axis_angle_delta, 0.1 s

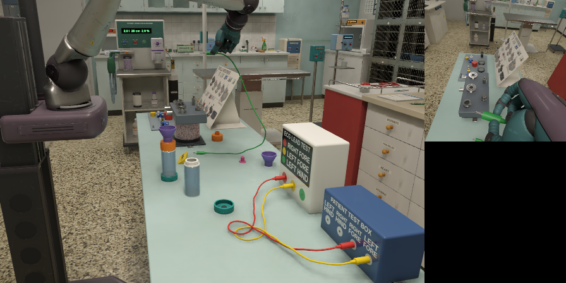R 518 94 387, -46 19 -87, 34 94 3, 2, tips 18 34 106, 18 56 108, 7 45 63, -10 43 56, -22 42 51. Base. Camera 261 -1123 486, 20 93 -31, 98 -21 0

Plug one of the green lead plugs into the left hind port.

position: -0.2 -6.2 4.2; rotation: 0.04 -0.06 -1.00 18.1; gripper: 0.0; thumb: 0.1 0.4 -0.2; index: 0.1 -0.5 -0.3; middle: 0.0 -0.1 0.0; ring: 0.0 0.0 0.0; little: 0.0 0.0 0.0
base: 0.0 0.0 0.0
